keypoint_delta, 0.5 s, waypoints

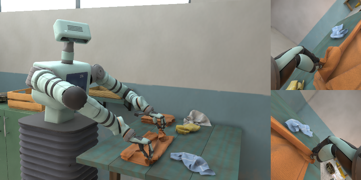R 75 483 1074, 34 93 -15, 85 -37 -38, 0, tips 12 32 104, 18 42 105, 4 41 105. L 165 452 1390, 32 93 -18, -81 37 45, 0, tips 14 -31 104, 19 -42 106, 4 -37 103. Base. Camera 1324, 0 16 99, 100 -3 0

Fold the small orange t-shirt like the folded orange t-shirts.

R491507504507497496506496496t506538476i497474484m500486492 L493519504492502503492503502t504462477i495528483m501509494 B500500500
